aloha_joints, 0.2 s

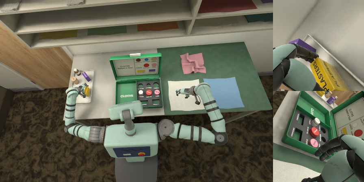R joints 117 134 -84 122 164 -89 -24, 367 -379 182, 0 0 -100, 46 89 0, 48, tips 13 9 104, 18 69 106, 3 70 105. L joints 26 62 23 114 99 -110 45, 519 415 63, 0 0 -100, -99 15 0, 81, tips 13 10 103, 18 -89 104, 4 -90 105. Torso joints 101. Base. Camera -11 -97 1209, 40 5 -92, -4 -100 -7
[0.461, 1.078, 0.401, 1.996, 1.723, -1.913, 0.786, 1.00, 0.013, 0.010, 0.103, 0.018, -0.089, 0.104, 0.004, -0.090, 0.105, 2.038, 2.335, -1.465, 2.131, 2.864, -1.554, -0.410, 0.60, 0.013, 0.009, 0.104, 0.018, 0.069, 0.106, 0.003, 0.070, 0.105, 0.101, 0.000, 0.000, 0.000]

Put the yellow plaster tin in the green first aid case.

[0.461, 1.078, 0.402, 1.996, 1.724, -1.913, 0.786, 0.95, 0.013, 0.001, 0.104, 0.017, -0.085, 0.105, 0.004, -0.086, 0.105, 2.038, 2.335, -1.465, 2.131, 2.864, -1.554, -0.410, 0.60, 0.013, 0.009, 0.104, 0.018, 0.069, 0.106, 0.003, 0.070, 0.105, 0.101, 0.000, 0.000, 0.000]
